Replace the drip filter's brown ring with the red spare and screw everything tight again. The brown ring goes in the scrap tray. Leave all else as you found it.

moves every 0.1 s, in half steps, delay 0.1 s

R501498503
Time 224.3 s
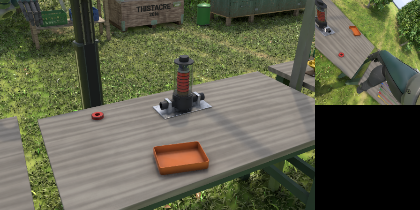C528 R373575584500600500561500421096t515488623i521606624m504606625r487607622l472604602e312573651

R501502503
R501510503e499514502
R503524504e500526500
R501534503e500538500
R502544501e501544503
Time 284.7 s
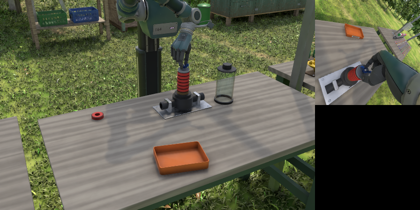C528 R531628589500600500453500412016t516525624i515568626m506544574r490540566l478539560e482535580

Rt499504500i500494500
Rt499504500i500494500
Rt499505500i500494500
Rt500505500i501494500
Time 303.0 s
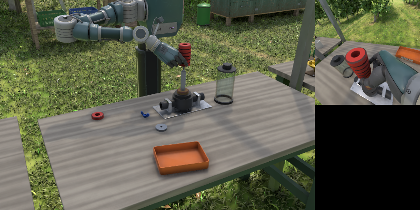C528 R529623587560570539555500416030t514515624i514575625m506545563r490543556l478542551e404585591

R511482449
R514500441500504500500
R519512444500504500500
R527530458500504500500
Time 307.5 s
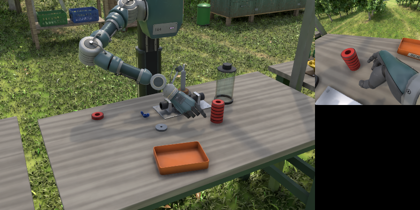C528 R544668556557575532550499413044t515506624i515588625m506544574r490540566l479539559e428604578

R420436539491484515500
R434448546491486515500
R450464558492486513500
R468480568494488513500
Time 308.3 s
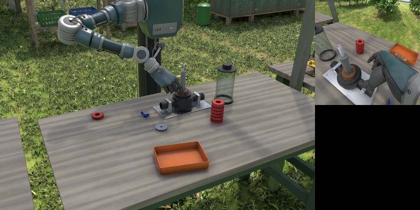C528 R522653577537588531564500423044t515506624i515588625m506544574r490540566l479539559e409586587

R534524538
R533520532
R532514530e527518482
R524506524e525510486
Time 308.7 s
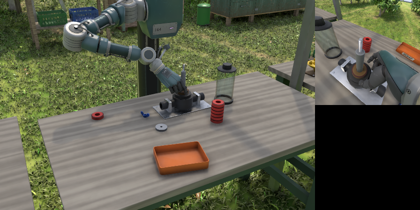C528 R528658585536588530565500424044t515506624i515588625m506544574r490540566l479539559e415593583

R514502513e511506494
R503500505
hold
hold
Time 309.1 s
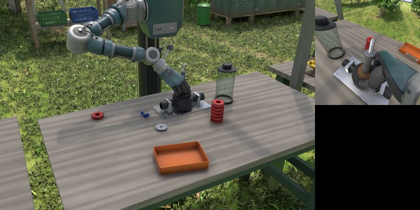C528 R531659588536588530565500424044t515506624i515588625m506544574r490540566l479539559e418594581

hold
Rt500502500i500497500
R502500502t500505500i500495500
Ri500495500
Rt500504500i500495500
Rt500504500i500495500
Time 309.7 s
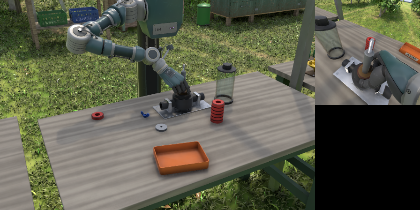C528 R531659588536588530565500424039t516510624i515583625m506544574r490540566l479539559e418594581

Ri500495500
Rt500503500i500495500
Rt499500500i500499500
Rt500506500i500494500r500500499l500501499
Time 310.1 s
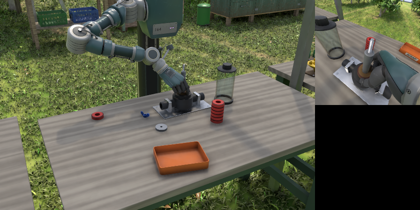C528 R531659588536588530565500424034t515512624i515579625m506544574r490540566l479539559e418594581

Rt501512499i501488499m500500497r500500497l500500498
R502494502t501517498i501485498l501500497
R501468504m500500497r500500497l501500497
R501436504500498502500t501518498i502483497m500500497r500500497
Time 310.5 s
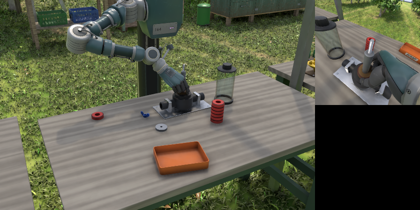C528 R531658588536588531565500424032t515513624i515577626m506544571r490540563l479539557e418594581

R502408502i502483497m500500497r500500497l500500498
R502392502500500500500m500500497r500500497l500500498
R501386504m500500497r500500497l500500498
R501388504
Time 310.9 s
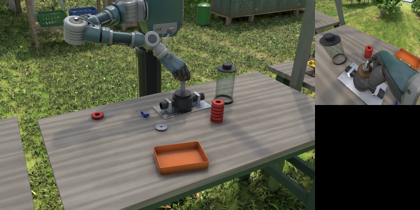C528 R531638588536588530565500424032t515514625i515577626m507544568r490540560l479539554e416584581

R502400500m500500497r500501498l500501498e495440507
R501416492500502500500e492448509
R501442470500508500500
R499464445500516500500m500501498r499501499l500501499
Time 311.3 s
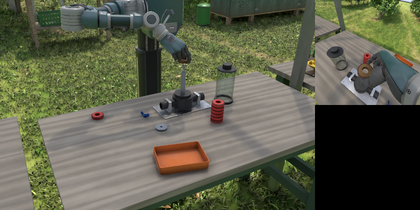C528 R531619586536588530564500423032t515514625i515577626m507544564r490541558l479540552e415572582

R497480420502522500500
R498490404500526500500
R497504398500528500500r500501499l500501499
R497520398500528500500e512506492
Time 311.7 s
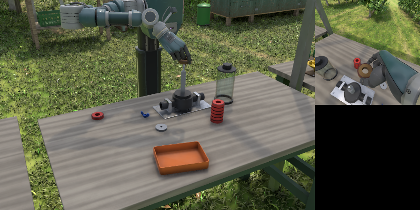C528 R531615568540588524551500414032t515514625i515577626m507545563r490541557l478541552e415571582

R496538400498528500500e516510489
R498548404498528500500
R497556406498526500500
R496556404498526500500
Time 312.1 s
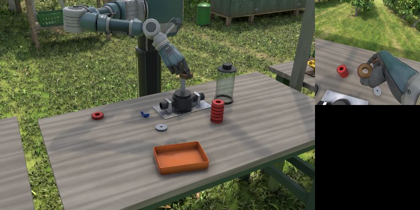C528 R530624546544588516532501405032t515514625i515577626m507545563r490542556l478542551e418573580

R496556404498528500500
R498556404498528500500
R497556406498526500500
R497554406500526500500e546522477
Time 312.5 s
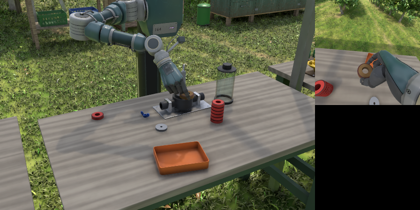C528 R529636525547588507514500401032t515514625i515577626m507545563r490542556l478542551e424579576

R498554404500528500500e550522478
R500554405498528500500e561528476
R499556407498526500500
R499552409498526502500
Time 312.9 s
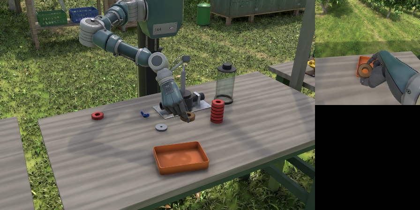C528 R529648504547588498494501400032t515514625i515577626m507545563r490542556l478542551e435584571

R499544419498524502500
R499538435498520500500
R499536457498514500500
R500538474498508500500
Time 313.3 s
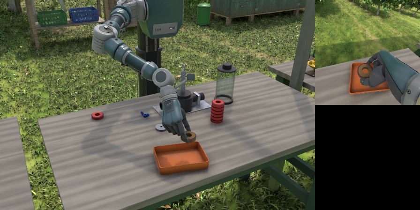C528 R528658487546588491479501402032t515514625i515577626m507545563r490542556l478542551e448590568

R502542490
R502542498
R502528502
hold
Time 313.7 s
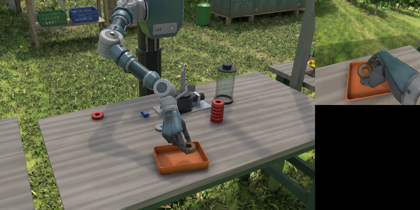C528 R528666485546588490477500403032t515514625i515577626m507545563r490542556l478542551e453595568

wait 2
R499498504
R499502504
R499520508
R498538512
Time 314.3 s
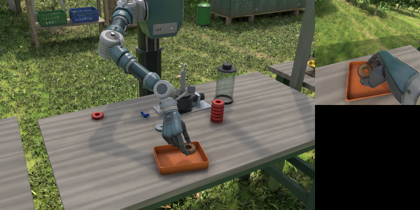C528 R528668485546588489477500403032t515514625i515577626m507545563r490542556l478542551e454596568

R498540512
R496532510
R499524506
R501516504
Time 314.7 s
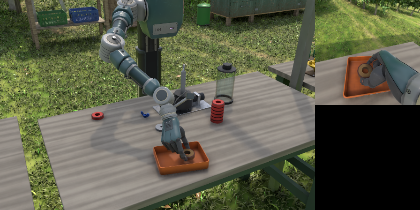C528 R527676486546588489477500403032t515514625i515577626m507545563r490542556l478542551e454600569

R501508504
hold
hold
hold
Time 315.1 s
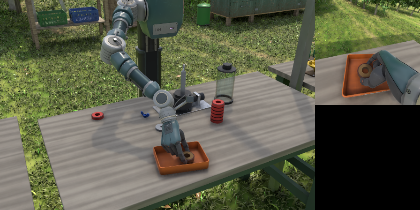C528 R527678486546588489477500403032t515514625i515577626m507545563r490542556l478542551e455602569

R502498502
hold
Re501514504
Re499530508
Re496540513
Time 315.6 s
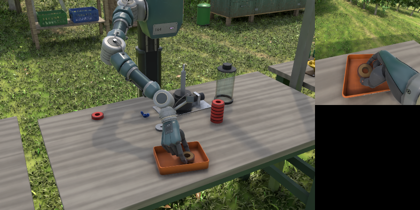C528 R527678486546588489477500403032t515514625i515577626m507545563r490542556l478542551e455603569

R501498504e497542516
Re501542516
Re505542517
Re507540517
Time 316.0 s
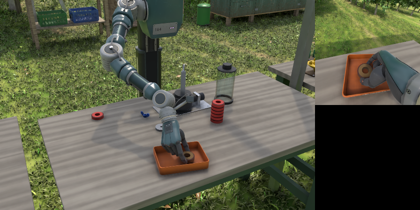C528 R527678486546588489477500403032t515514625i515577626m507545563r490542556l478542551e454611573

R502498502t502517498i501483497r500501500e509540518
R502498502e513540518
Re515538519
Re517536519
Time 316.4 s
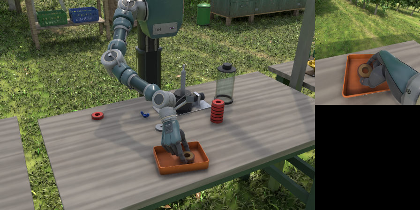C528 R527678486546588489477500403032t516514625i515577626m507545563r490543556l478542551e455619576

R502498502e521536520
Re525536520
Re527534521
Rt500510499i501491499e525526518
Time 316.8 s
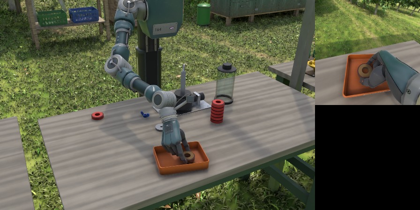C528 R527678486546588489477501403032t516514625i515577626m507545563r490543556l478542551e459627581

Rt500501500i500499500
Rt500499500i500501500e512508504
Rt500498500i500501500
Rt500498500i500502500
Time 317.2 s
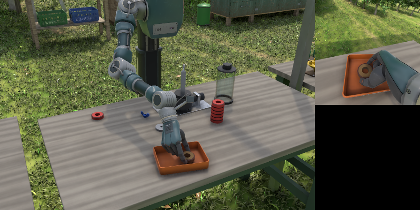C528 R527678486546588489476501403035t516512625i514579626m507545563r490543556l478542551e462631583

Rt500498500i500502500
Rt500496500i500506500m500499504r500498502l500499501
Rt499497500m500499506r500499504l501498505
R501488504t499499500m500500507r500497505l500499504
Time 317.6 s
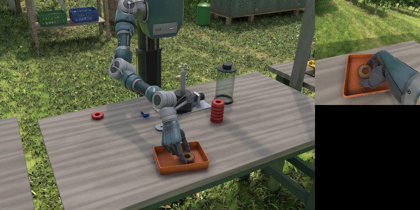C528 R527678486546588489476500403039t516509625i514583626m507544565r490542557l478541551e462632584

R501464504m500500506r500499506l501498504
R497448508i501500500m500500505l501499505
R487450514r500501503l501499504
R476464524m500500502r500500502
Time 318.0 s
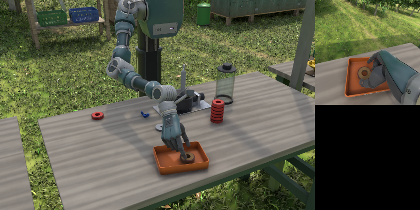C528 R527672487546588489476500403041t515508625i515585626m507544572r490540563l479539557e460631583

R461476536500502500500r500500502l500500501
R445482548500504500500e436518530
R429482563500504500500e418520541
R417480573500504500500
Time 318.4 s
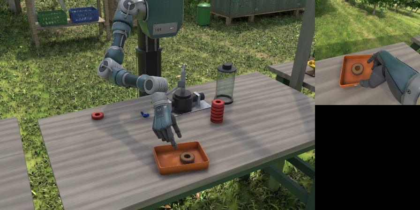C528 R517666495545588488474500403041t515509625i515585626m507544574r490540566l479539559e449633587

R409484580500504500500
R407490582500504500500
R407500582502506500500e398488566
R407506582502506500500e401480571
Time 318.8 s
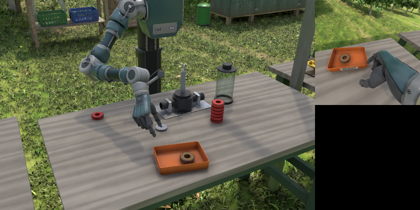C528 R497663511545588485470499404041t515509625i515585626m507544574r490540566l479539559e426634598

R405508581502504500500e398466574
R403508581500504500500
R403510581500506500500
R412510577502506500500
